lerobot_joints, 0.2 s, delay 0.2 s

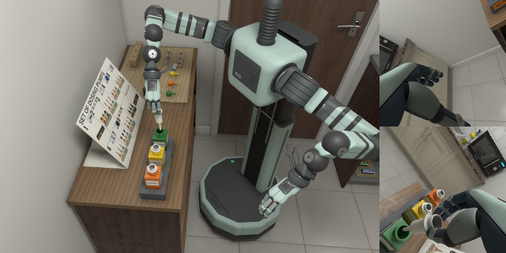R joints 105 46 95 112 64 -8 -76, 470 -92 264, 0 -1 -100, 52 85 -1, 21, tips 13 22 104, 20 55 105, 5 56 105, -8 34 53. L joints 129 113 75 132 80 7 -74, 341 419 192, 1 0 -100, -100 6 -1, 81, tips 13 10 103, 18 -89 104, 3 -89 105, -11 -90 102. Torso joints 777. Base. Camera 831 685 1067, -38 -57 -73, -84 55 0
{"right_j1.pos": 104.7, "right_j2.pos": 45.8, "right_j3.pos": 95.0, "right_j4.pos": 111.8, "right_j5.pos": 63.9, "right_j6.pos": -8.1, "right_j7.pos": -75.7, "right_grip.pos": 26, "right_thumb_x.pos": 12.5, "right_thumb_y.pos": 21.6, "right_thumb_z.pos": 104.5, "right_index_x.pos": 20.2, "right_index_y.pos": 55.3, "right_index_z.pos": 104.8, "right_middle_x.pos": 5.0, "right_middle_y.pos": 55.6, "right_middle_z.pos": 105.5, "right_ring_x.pos": -8.3, "right_ring_y.pos": 34.5, "right_ring_z.pos": 53.4, "left_j1.pos": 129.4, "left_j2.pos": 112.9, "left_j3.pos": 75.5, "left_j4.pos": 132.3, "left_j5.pos": 80.3, "left_j6.pos": 7.3, "left_j7.pos": -74.1, "left_grip.pos": 100, "left_thumb_x.pos": 12.6, "left_thumb_y.pos": 10.3, "left_thumb_z.pos": 103.3, "left_index_x.pos": 17.7, "left_index_y.pos": -89.0, "left_index_z.pos": 104.3, "left_middle_x.pos": 3.3, "left_middle_y.pos": -89.5, "left_middle_z.pos": 105.3, "left_ring_x.pos": -10.6, "left_ring_y.pos": -90.1, "left_ring_z.pos": 102.1, "t1.pos": 777.0, "forward.pos": 0.0, "left.pos": 0.0, "turn_left.pos": 0.0}

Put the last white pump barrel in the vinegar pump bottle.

{"right_j1.pos": 100.4, "right_j2.pos": 46.1, "right_j3.pos": 91.6, "right_j4.pos": 112.7, "right_j5.pos": 60.1, "right_j6.pos": -4.0, "right_j7.pos": -77.6, "right_grip.pos": 6, "right_thumb_x.pos": 13.6, "right_thumb_y.pos": 31.8, "right_thumb_z.pos": 102.4, "right_index_x.pos": 19.2, "right_index_y.pos": 51.4, "right_index_z.pos": 104.8, "right_middle_x.pos": 5.0, "right_middle_y.pos": 50.7, "right_middle_z.pos": 103.5, "right_ring_x.pos": -8.3, "right_ring_y.pos": 34.5, "right_ring_z.pos": 51.4, "left_j1.pos": 129.4, "left_j2.pos": 112.9, "left_j3.pos": 75.5, "left_j4.pos": 132.3, "left_j5.pos": 80.3, "left_j6.pos": 7.3, "left_j7.pos": -74.1, "left_grip.pos": 100, "left_thumb_x.pos": 12.6, "left_thumb_y.pos": 10.3, "left_thumb_z.pos": 103.3, "left_index_x.pos": 17.8, "left_index_y.pos": -89.0, "left_index_z.pos": 104.3, "left_middle_x.pos": 3.3, "left_middle_y.pos": -89.5, "left_middle_z.pos": 105.3, "left_ring_x.pos": -10.6, "left_ring_y.pos": -90.1, "left_ring_z.pos": 102.1, "t1.pos": 776.9, "forward.pos": 0.1, "left.pos": 0.0, "turn_left.pos": 0.0}
